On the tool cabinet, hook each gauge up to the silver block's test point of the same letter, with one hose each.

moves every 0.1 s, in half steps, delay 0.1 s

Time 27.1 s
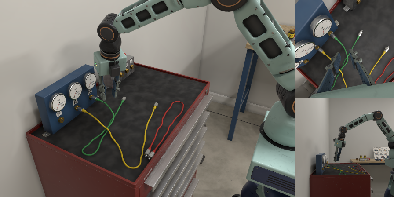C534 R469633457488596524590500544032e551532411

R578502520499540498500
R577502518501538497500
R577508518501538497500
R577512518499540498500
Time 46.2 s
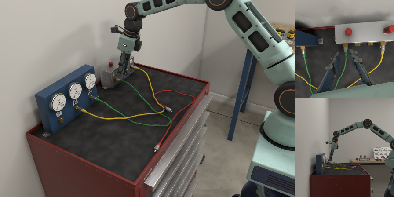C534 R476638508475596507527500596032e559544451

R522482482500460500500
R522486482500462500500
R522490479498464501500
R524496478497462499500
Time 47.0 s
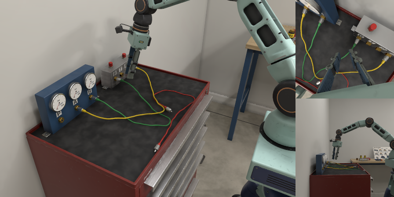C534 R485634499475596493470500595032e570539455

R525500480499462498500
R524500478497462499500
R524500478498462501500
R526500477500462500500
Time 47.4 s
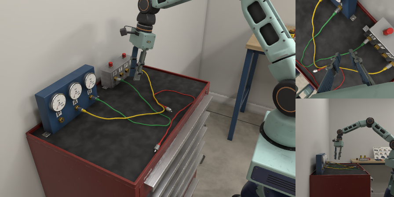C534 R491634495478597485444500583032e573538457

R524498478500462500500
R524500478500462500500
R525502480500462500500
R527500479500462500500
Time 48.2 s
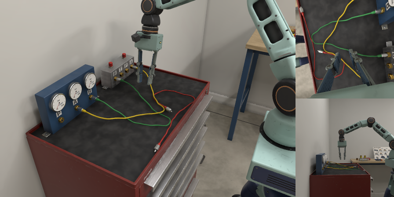C534 R501634485490597476408500538032e578537458

R525504480500462500500
R523506481500462500500
R524506478497462499500
R525508480499462498500
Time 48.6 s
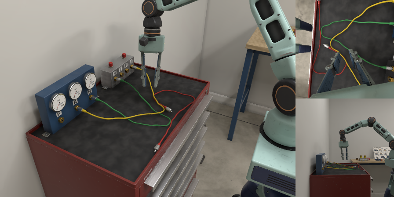C534 R507635480498597474400500507032e580536458

R525508480500462500500
R525510480500462500500
R523510481500462500500
R523512481500462500500
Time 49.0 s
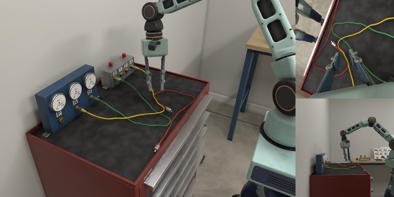C534 R512637476505597475402500482032e581536458

R523512481500464500500
R522514482500464500500
R520516483500462500500e504504507
R520516483500462500500
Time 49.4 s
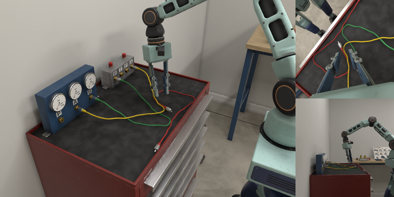C534 R517640472511597478411500455032e582535458

R521518485500470500500
R518518484500476500500
R511512491
R503504498499496498500
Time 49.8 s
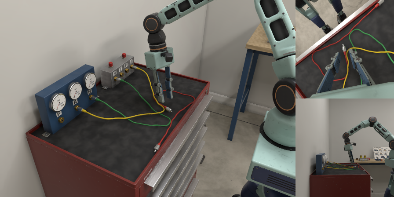C534 R521644468516597481423500436032e583535458

R500500500
hold
R501500497500502500491
R508508490500504500500
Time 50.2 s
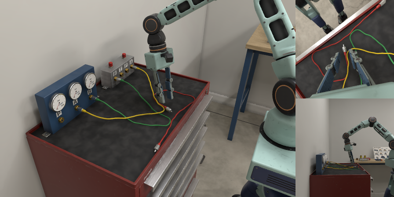C534 R521644468517597480423500436031e583535459

R517518485500506500500
R521530480500506500500
R519536481500508500500
R513536487
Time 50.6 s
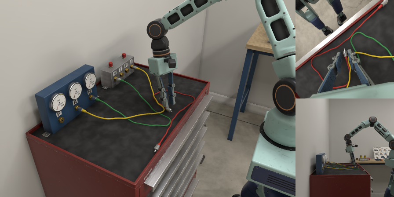C534 R525650464516597480420500440023e584535458

R507532496
R496518505
R490506511
R490502514
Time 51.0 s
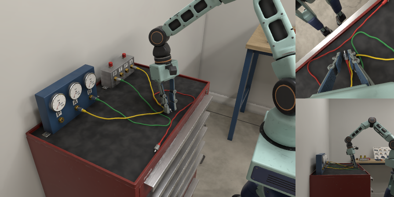C534 R525654465516597479419500441023e583537460

R491500513500502500500
R494500509
R496502505501500502500
R498502504
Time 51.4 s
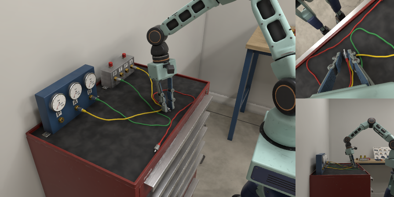C534 R523654467515597479419500441023e582538461

hold
hold
R500500500500500500477
hold
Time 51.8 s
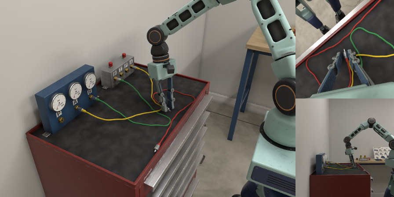C534 R523654467515597479419500441023e582538461

hold
hold
hold
hold
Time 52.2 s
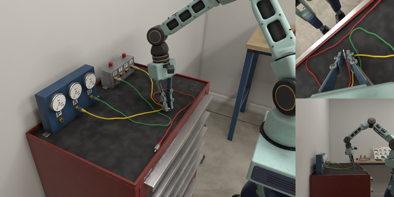C534 R523654467515597479419500441014e582538461

hold
hold
R500482500500510500500
R500466500500520500500
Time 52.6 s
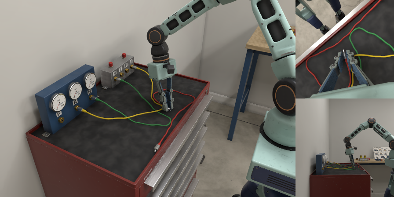C534 R523654467515597479419500442013e582538461

R498458501500528500500
R497462502500534500500
R497464507499538498500
R496466509499538498500
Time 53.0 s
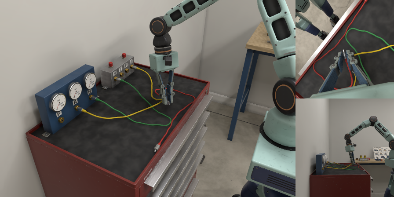C534 R523645467509597476406500465013e586532457

R492470517500538500500
R488474522500536500500
R486480527500536500500
R486488530500536500500
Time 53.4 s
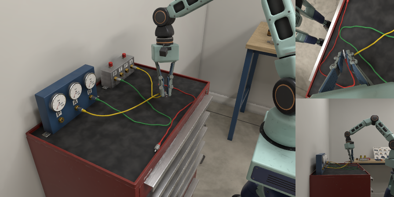C534 R521639472502597474400500492013e588530455

R483494534500538500500
R482498532500538500500
R483502534500538500500
R485500533500538500500
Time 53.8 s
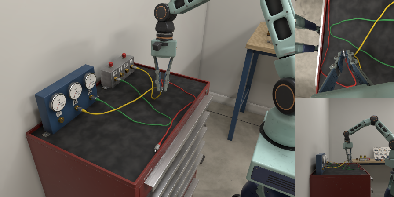C534 R517638478496597474401500517013e588531456

R486500535500536500500
R483502534503536501500
R483502534502538499500
R484502531500538500500
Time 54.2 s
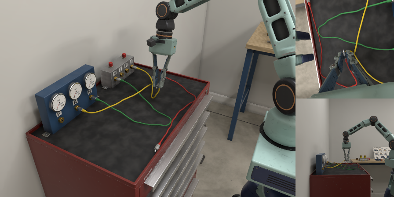C534 R514638485489597477410500544013e587532457

R483502534500536500500
R486502535500536500500
R486500535502538499500
R486500535503538501500
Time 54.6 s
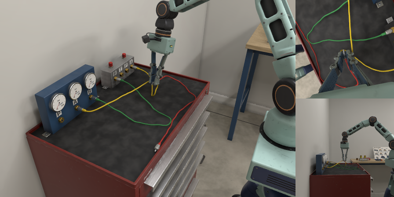C534 R510639494482596481428500570013e585534458

R486500535501538502500
R485500536500538500500
R486502537502538499500
R486502535502538499500
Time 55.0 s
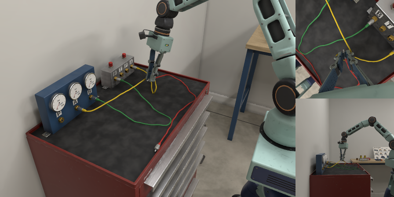C534 R507639500477596486447500585013e584534458

R487502536502538499500
R489502540502538499500
R485504536502538499500
R480504532500538500500
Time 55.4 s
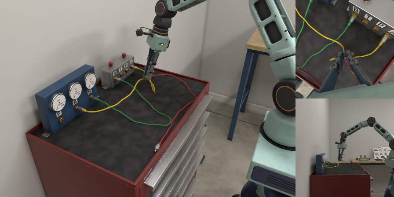C534 R503639509474597494477500597013e580536458

R479506530500536500500
R481506531501536502500
R479506527501536502500
R478506528502538499500
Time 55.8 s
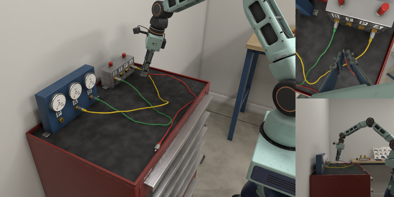C534 R500640514473596500501500600013e576538458

R478510528502538499500
R476512526500538500500
R475512525500538500500
R474512523502536499500
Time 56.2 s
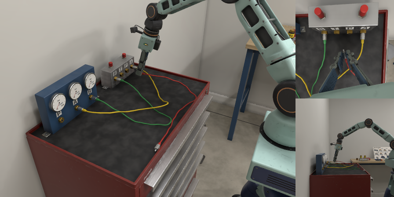C534 R494643521475596508533500594013e568542457

R474514519503530501500
R477512517501524502500
R487508510
R495502503500504500500
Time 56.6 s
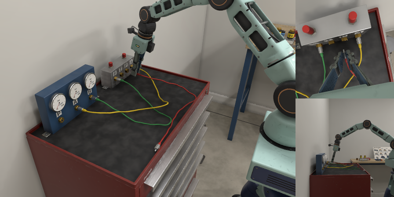C534 R489645524476596513549500587013e562546456

hold
hold
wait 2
R499502506
R496502512
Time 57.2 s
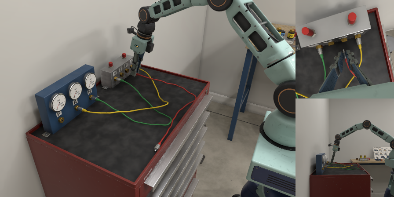C534 R489645524477596513549500587013e562546457

R493502516
R491500515
R490500514
R488502515500502500500
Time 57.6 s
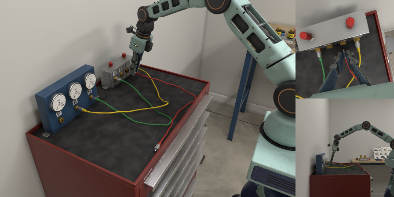C534 R488646528477596513549500587013e561550459

R483500515
R483500511
R484500508
R484500508501500502500
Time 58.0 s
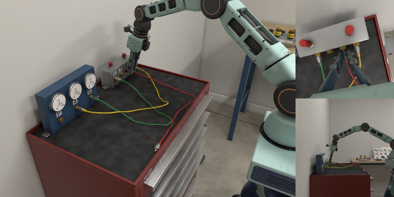C534 R485646530477597513550500587013e558554460

R485500507502500503500
hold
hold
R493500504501500502500
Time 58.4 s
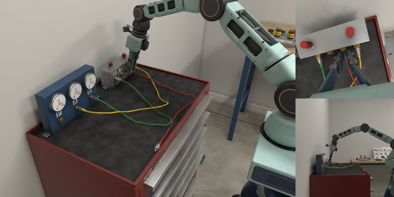C534 R484646530477597513550500587013e558555460

R497500502500500500519
R498500501
hold
hold
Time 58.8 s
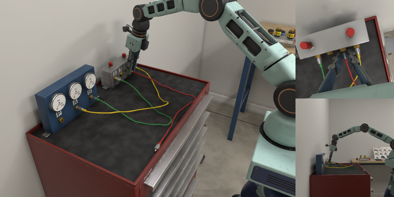C534 R484646530478597513550500587033e558555460

R502500499500500500500
R512500493496500490500
R525500487490498480500
R522502486488498477500
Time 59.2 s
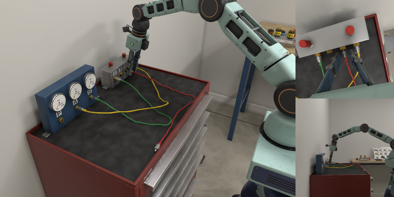C534 R486646529482598511549500587032e557555460

R520504490489500479500
R510502494492500486500
R503500498
hold
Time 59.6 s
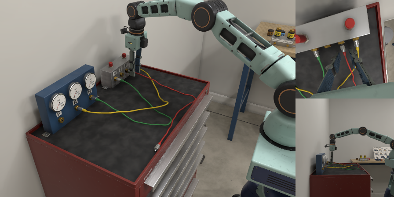C534 R489646527494600503549500587032e553563462

hold
R500500500497500495488
R502498499493500488468
R502498499
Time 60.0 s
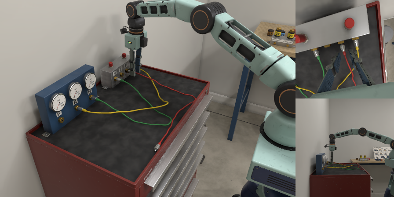C534 R489646527498600501549500587023e551570463

R502500499500500496500
hold
hold
hold
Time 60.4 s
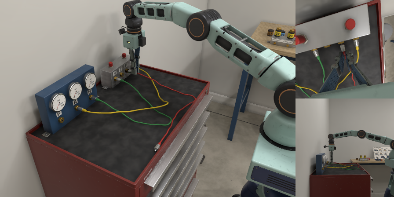C534 R489646527500600500549500587008e550572464

hold
R500500500
R498500501
R493500504
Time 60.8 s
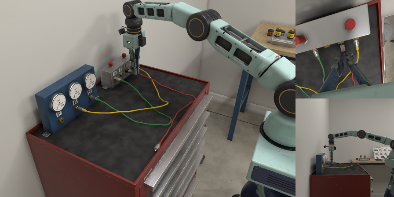C534 R489646527500600500549500587007e550572464

R485500507502500503500
R477500512504500507500
R467498516504500510500
R462496519505500511500
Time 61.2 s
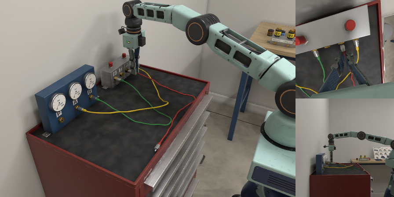C534 R488646528499600500549500587008e549578465

R461494517506500510500
R458492519507500512500
R458492519
R458492519508498514500e497496499
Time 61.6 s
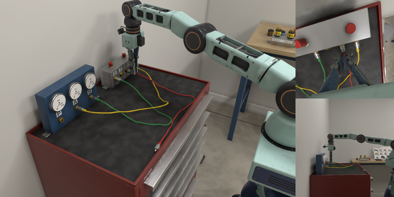C534 R488646528499600500549500587007e548584465

Re498488497
Re500492500
hold
hold
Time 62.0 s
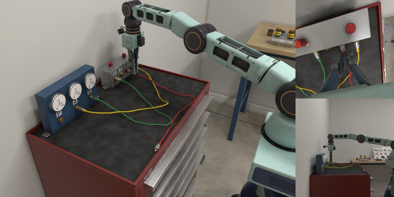C534 R488646528499600500549500587007e548585465

hold
R469494515505498508500e503472493
R482496509504498507500e505446492
R492496503502498503500e509450492
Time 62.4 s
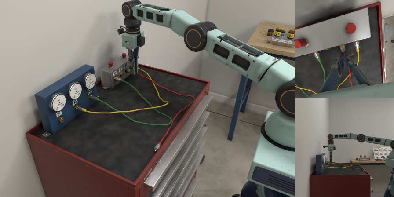C534 R488646528499600500549500587007e548579465

R501498497501500502500
R501498497500500500500
hold
hold
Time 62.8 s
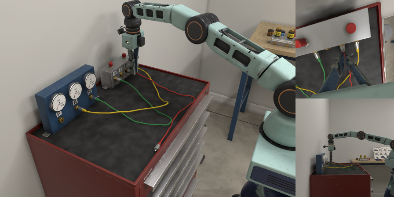C534 R488646528499600501549500587007e549575464

R502498499500498500525
R502494499
R505478497498490501500
R508462490497482502500
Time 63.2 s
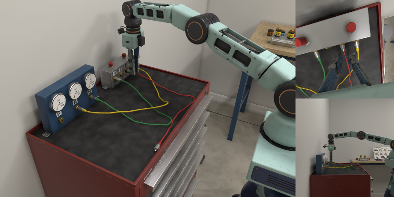C534 R488644528499600500546500589032e550574464

R516448469498472504500
R521446442496466505500
R521462416495464503500
R518486401495462503500
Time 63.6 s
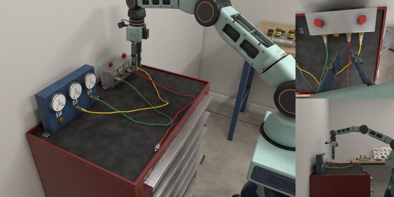C534 R492634516497600497524503597033e557553458

R519498394494462501500
R519500391494464501500
R520500393494464501500
R520500396493464500500
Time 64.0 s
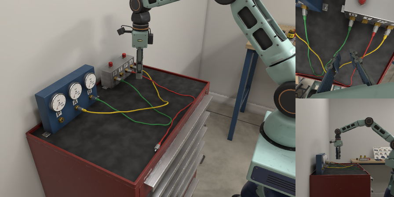C534 R496634493496600493496506600033e565536447

R519500394493462500500
R518500392493462500500
R519500394493464500500
R518500397494464499500
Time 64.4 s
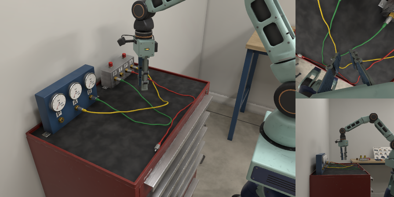C534 R499634473498599489472510595033e569530441

R519500394493462497500
R519498394492462498500
R518500397493464500500
R520504396494464499500
